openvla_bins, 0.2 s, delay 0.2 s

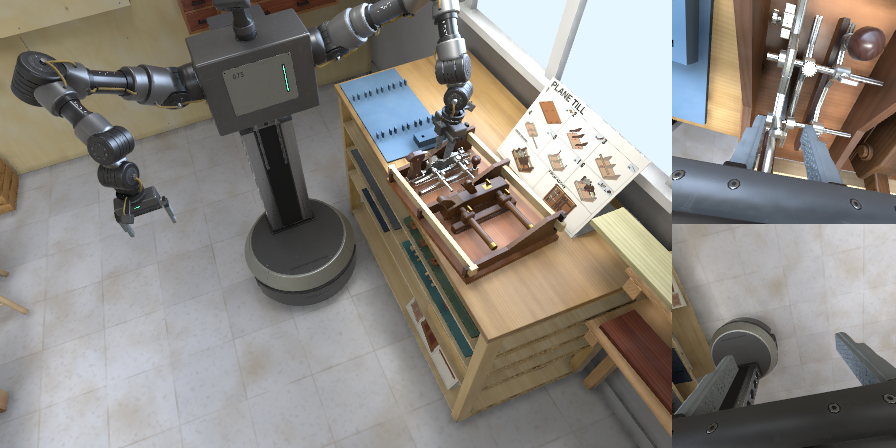R -523 3 1328, 9 61 79, -93 33 -15, 110. L 347 -242 1518, -4 65 76, 43 70 -58, 40. Base. Camera 1216, -9 -61 -79

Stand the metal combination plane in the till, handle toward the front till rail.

128 128 128 128 128 128 255 117 110 115 131 134 123 196 128 128 128
